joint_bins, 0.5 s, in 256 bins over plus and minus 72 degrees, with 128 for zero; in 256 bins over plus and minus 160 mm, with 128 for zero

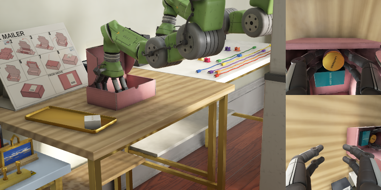R joints 15 11 62 36 80 -146 -38, 570 -240 899, 0 34 -94, 2 94 34, 49, tips 18 -33 146, 18 32 147, -18 33 146, -18 -33 146. L joints -16 9 50 42 37 -116 -126, 585 63 803, 11 0 -99, 99 -1 11, 54, tips 19 35 147, 18 -35 147, -18 -36 147, -18 35 147. Torso joints 671. Base. Camera -559 1241 1316, 61 -73 -29, -77 -63 -3

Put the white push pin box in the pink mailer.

128 128 128 128 128 128 128 101 128 128 128 128 128 128 128 128 128 128 128 128 127 120 145 130 138 110 139 112 128 128 128 128 128 128 128 128 128 128 128 128 128 128 128 128
